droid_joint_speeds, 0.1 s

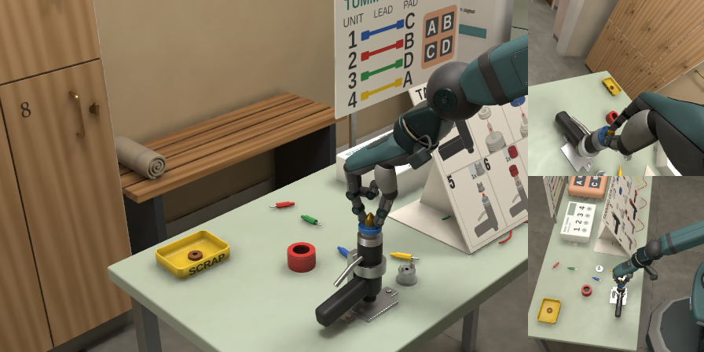R joints -20 -5 125 23 0, 473 164 161, 0 0 -100, 94 33 0, 3, tips 15 33 125, 16 58 126, 7 44 71. Torso joints 488. Camera -244 815 704, 75 -49 -44, -57 -82 -5

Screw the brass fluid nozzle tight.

[0.00, 0.00, 0.00, 0.00, 0.00, 0.93, 0.004, -0.031, -0.003, -0.006, 0.031, -0.001, 0.000, 0.000, 0.000, 0.000]
